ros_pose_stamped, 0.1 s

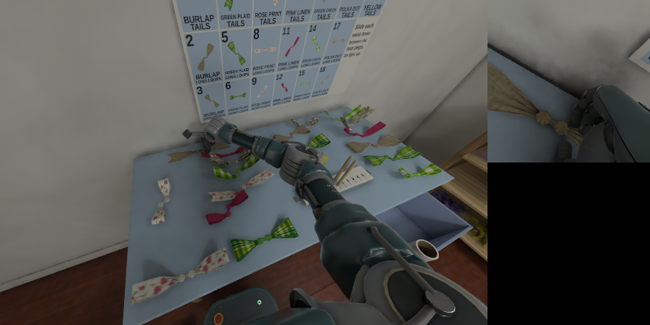R 725 -20 846, -2 17 -99, 100 7 0, 16, tips 17 25 106, 17 68 107, 6 44 74, -10 40 67, -22 39 60. Base. Head -17 49. Camera 129 -26 1407, 63 -19 -75, -30 -96 0
pose: {position: {x: 0.7254, y: -0.0202, z: 0.8457}, orientation: {x: -0.679, y: -0.729, z: -0.057, w: 0.065}}
gripper: {position: 0.0157}
thumb: {thumb_x: 0.0171, thumb_y: 0.0252, thumb_z: 0.1063}
index: {index_x: 0.0173, index_y: 0.0682, index_z: 0.1074}
middle: {middle_x: 0.0061, middle_y: 0.0436, middle_z: 0.0742}
ring: {ring_x: -0.0100, ring_y: 0.0400, ring_z: 0.0665}
little: {little_x: -0.0217, little_y: 0.0389, little_z: 0.0599}
base: {forward: 0.0000, left: 0.0000, turn_left: 0.000}
head: {pan: -0.301, tilt: 0.850}

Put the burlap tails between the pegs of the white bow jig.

pose: {position: {x: 0.7255, y: -0.0202, z: 0.8455}, orientation: {x: -0.679, y: -0.729, z: -0.058, w: 0.065}}
gripper: {position: 0.0109}
thumb: {thumb_x: 0.0171, thumb_y: 0.0292, thumb_z: 0.1063}
index: {index_x: 0.0173, index_y: 0.0642, index_z: 0.1074}
middle: {middle_x: 0.0060, middle_y: 0.0439, middle_z: 0.0748}
ring: {ring_x: -0.0101, ring_y: 0.0395, ring_z: 0.0662}
little: {little_x: -0.0210, little_y: 0.0389, little_z: 0.0592}
